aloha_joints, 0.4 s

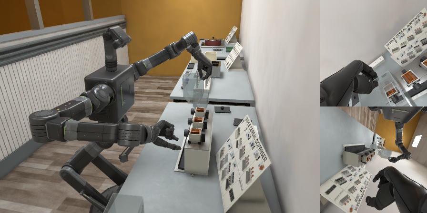R joints 47 99 -43 99 159 -59 -146, 438 -400 342, 82 28 -51, -32 95 1, 29, tips 15 17 124, 15 78 126, 6 44 74, -10 40 65, -22 39 59. L joints 117 44 -82 102 86 -94 58, 482 175 421, -12 0 -99, -99 0 12, 0, tips 15 -42 124, 24 -53 125, 6 -53 125, -10 -42 56, -22 -42 51. Torso joints 262. Base. Camera 592 -1166 831, -24 88 -40, 97 25 -4
[2.041, 0.768, -1.428, 1.786, 1.495, -1.642, 1.008, 0.00, 0.015, -0.042, 0.124, 0.024, -0.053, 0.125, 0.006, -0.053, 0.125, -0.010, -0.042, 0.056, -0.022, -0.042, 0.051, 0.812, 1.720, -0.748, 1.735, 2.780, -1.030, -2.549, 0.30, 0.015, 0.017, 0.124, 0.015, 0.078, 0.126, 0.006, 0.044, 0.074, -0.010, 0.040, 0.065, -0.022, 0.039, 0.059, 0.262, 0.000, 0.000, 0.000]

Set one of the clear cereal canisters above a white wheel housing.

[2.026, 0.481, -1.469, 1.566, 1.462, -1.614, 1.076, 0.00, 0.023, -0.088, 0.092, 0.018, -0.030, 0.112, 0.004, -0.032, 0.110, -0.011, -0.042, 0.057, -0.021, -0.042, 0.051, 0.814, 1.721, -0.746, 1.736, 2.781, -1.031, -2.547, 0.30, 0.015, 0.016, 0.124, 0.015, 0.078, 0.126, 0.006, 0.043, 0.074, -0.010, 0.040, 0.066, -0.021, 0.039, 0.059, 0.261, 0.000, 0.000, 0.000]
